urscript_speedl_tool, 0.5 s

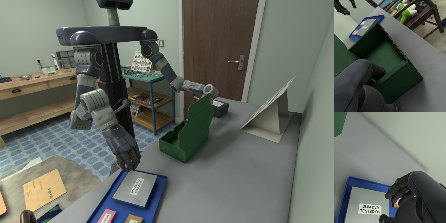R -147 388 409, 0 100 0, 77 0 -64, 30, tips 15 24 124, 21 69 125, 4 69 125, -13 70 122, -27 72 109. L 133 500 757, -4 100 -6, 68 7 73, 25, tips 15 -27 124, 21 -66 125, 4 -67 125, -12 -67 121, -27 -69 109. Base. Camera 1305, -2 44 90, 100 5 0

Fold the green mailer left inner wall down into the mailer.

speedl(in_tool([0.000, 0.000, 0.000, 0.00, 0.00, 0.00]), a=5) # right
rq_move(175) # right
set_thumb([0.000, 0.000, 0.000]) # right
set_index([0.000, 0.000, 0.000]) # right
set_middle([0.000, 0.000, 0.000]) # right
set_ring([0.000, 0.000, 0.000]) # right
set_little([0.000, 0.000, 0.000]) # right
speedl(in_tool([-0.001, 0.000, -0.062, 0.01, -0.01, -0.14]), a=5) # left
rq_move(176) # left
set_thumb([0.000, 0.004, 0.000]) # left
set_index([-0.001, -0.005, 0.000]) # left
set_middle([0.000, -0.004, 0.000]) # left
set_ring([0.000, -0.007, 0.001]) # left
set_little([0.000, -0.006, 0.000]) # left
set_base([0.000, 0.000, 0.000])
